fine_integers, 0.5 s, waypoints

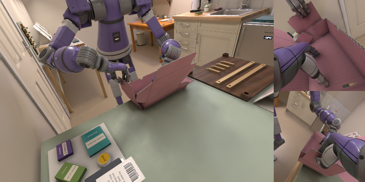R 416 -124 918, -2 16 -99, -11 98 16, 0, tips 16 35 121, 21 47 123, 4 48 123, -13 49 122. L 442 67 796, 1 -1 -100, -23 97 -1, 91, tips 14 5 125, 21 -101 125, 5 -101 124, -12 -101 121. Base. Camera 1016 -284 1261, -78 29 -56, 43 89 -14
41570,-12396,91836,1811,-31163,-2487,0,1624,3458,12137,2061,4709,12264,410,4822,12267,-1254,4927,12172,44242,6657,79586,-3609,31143,-178,9087,1390,480,12503,2132,-10065,12534,502,-10148,12447,-1249,-10145,12136,0,0,0

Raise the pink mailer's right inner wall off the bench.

41556,-11055,92036,1843,-31279,-1600,0,1811,5817,11312,1833,2800,11454,466,3813,12009,-1246,4667,12157,44231,6892,78996,-3687,31225,-49,9260,1477,680,12486,2119,-9884,12629,412,-10222,12507,-1246,-10160,12134,-9,-36,3
